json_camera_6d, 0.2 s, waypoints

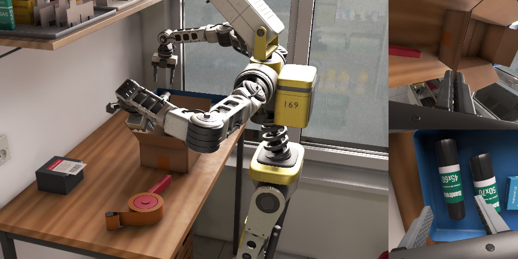R -144 -231 2226, -9 87 49, 98 15 -9, 64. L -139 -11 1515, 21 44 88, 25 -89 39, 4. Base. Camera 873, 0 -91 -42
{"right": {"position": [-0.144, -0.231, 2.226], "rotation": [0.149, -0.474, 0.868, 0.985, 0.150, -0.087], "gripper": 0.064}, "left": {"position": [-0.139, -0.011, 1.515], "rotation": [-0.946, -0.138, 0.293, 0.249, -0.889, 0.385], "gripper": 0.004}, "base": [0.000, 0.000, 0.000]}

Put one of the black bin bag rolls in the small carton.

{"right": {"position": [-0.149, -0.204, 2.247], "rotation": [0.206, -0.474, 0.856, 0.973, 0.193, -0.128], "gripper": 0.064}, "left": {"position": [-0.139, -0.012, 1.515], "rotation": [-0.946, -0.139, 0.293, 0.250, -0.888, 0.386], "gripper": 0.007}, "base": [0.000, 0.000, 0.000]}
